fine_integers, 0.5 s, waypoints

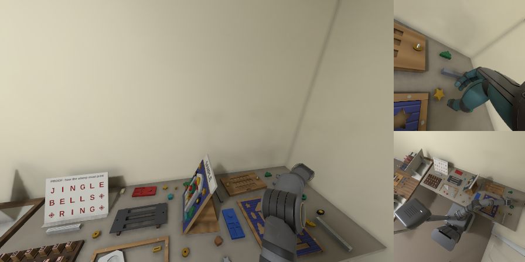R 484 -434 64, 0 0 -100, 77 -64 0, 31, tips 13 18 104, 20 61 105, 5 61 105. Base. Camera 31 142 635, 91 -15 -39, -17 -99 0
48358,-43445,6437,28455,13267,-32,3054,1280,1800,10446,1983,6126,10527,526,6102,10493,0,0,0

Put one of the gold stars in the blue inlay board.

49169,-42244,4598,28398,13388,-30,3085,1289,1790,10443,1982,6148,10531,523,6122,10499,-14,-19,0
